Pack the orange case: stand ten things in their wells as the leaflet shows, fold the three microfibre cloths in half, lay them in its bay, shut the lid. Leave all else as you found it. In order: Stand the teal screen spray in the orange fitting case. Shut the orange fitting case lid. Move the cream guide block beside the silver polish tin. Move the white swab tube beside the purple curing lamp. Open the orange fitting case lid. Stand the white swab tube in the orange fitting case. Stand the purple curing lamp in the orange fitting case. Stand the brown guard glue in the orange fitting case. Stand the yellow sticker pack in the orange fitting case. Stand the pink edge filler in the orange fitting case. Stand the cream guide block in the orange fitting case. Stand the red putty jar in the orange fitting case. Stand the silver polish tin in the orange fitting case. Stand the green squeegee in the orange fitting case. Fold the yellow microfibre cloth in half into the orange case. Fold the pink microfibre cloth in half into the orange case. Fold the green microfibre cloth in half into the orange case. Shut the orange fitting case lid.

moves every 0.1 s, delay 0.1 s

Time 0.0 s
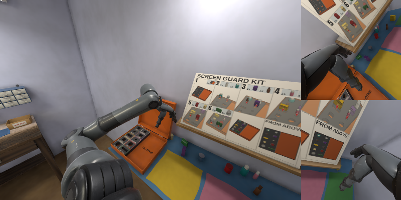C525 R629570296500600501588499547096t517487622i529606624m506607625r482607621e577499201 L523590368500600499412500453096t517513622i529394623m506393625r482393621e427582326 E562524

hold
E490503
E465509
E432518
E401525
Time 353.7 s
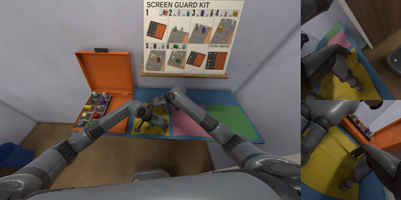C551 R512652353495599509400495504096t517490622i529606623m506607624r482607621e588608277 L511651316498600505400498504096t517513622i529394623m506394625r482393621e416608270 E495550

R508502500 L507503499m500491499
R507502500t501498499 L506503500
R505502500t501499500 L505503500
R504502500t502500500 L504503500
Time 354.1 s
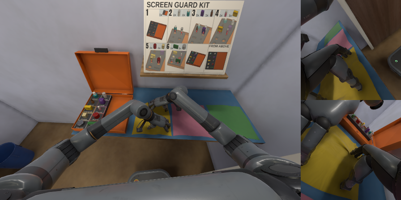C551 R514652353495599509400495504096t517490621i529606623m506607624r482607621e589608277 L513651316498600505400498504096t517513622i529394623m506392625r482393621e417608270 E495550

Rt502501500 Lm500493498
Rt502501500
hold
L502502500m500495499
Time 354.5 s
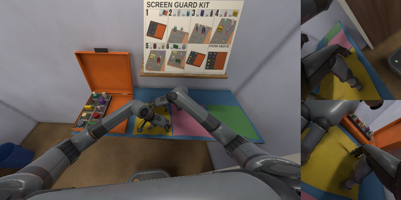C551 R515652353496599509400495504096t518492621i529606623m506607624r482607621e590608277 L513652316498600505400498504096t517513622i529394623m506390624r482393621e418608271 E495550

Lm500497499
Lm500498500
Lm500499500
Li500499500
Lm500500501
Rt501500500 Lm500501500
hold
Lm500501500
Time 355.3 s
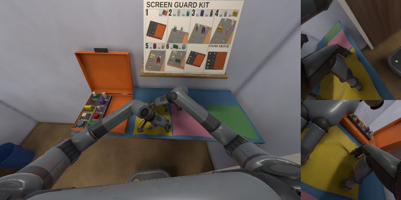C551 R515652353496599509400495504096t518492622i529606623m506607624r482607621e589607277 L513652316498600505400497504096t517513622i529395624m506390624r482393621e418608271 E495550

Lm500502501
hold
Li500498499m500503501
hold
Lm500503501
Lm500504501
Li500496499
Lm500504501
hold
Li500499500m500505501
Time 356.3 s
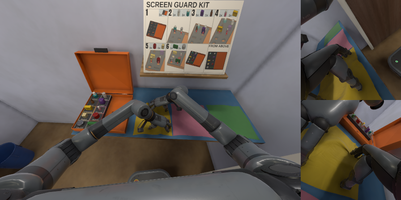C551 R515652353496599509400495504096t518492622i529606623m506607624r482607621e589607277 L513652316498600505400498504096t517513622i529393623m506391624r482393621e418608271 E495550

Li500501501
hold
Lm500506501
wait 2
Rt500500501 Lm500506501
hold
Lm500506501
